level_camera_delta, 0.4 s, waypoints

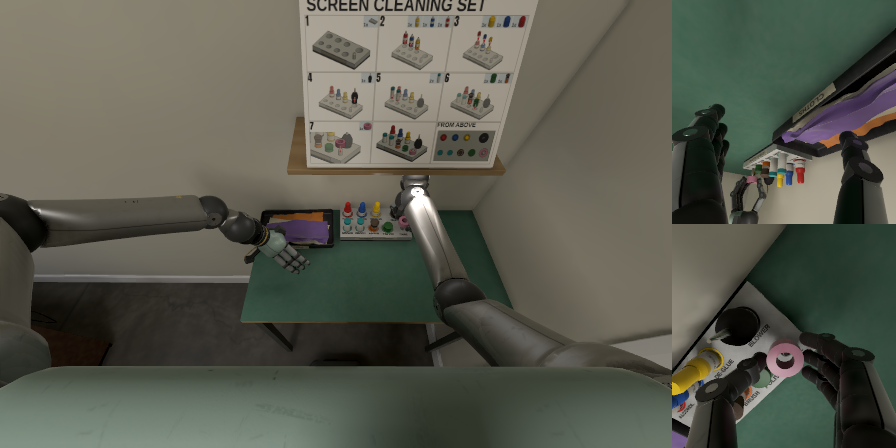R 253 702 518, 11 99 7, 74 -4 -67, 39, tips 0 -28 145, 23 26 146, 0 28 147, -23 28 147. L -148 690 389, 39 89 23, -52 1 85, 126, tips 0 75 145, 23 -74 147, 0 -74 147, -23 -74 147. Base. Head 0 54. Camera 784, 0 81 58, 100 0 0

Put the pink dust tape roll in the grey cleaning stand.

R502506498501500501496t500501499i500499500m500497500r500500500 L500500500501500500500t500500500i500500500m500501500r500500500 B500500500
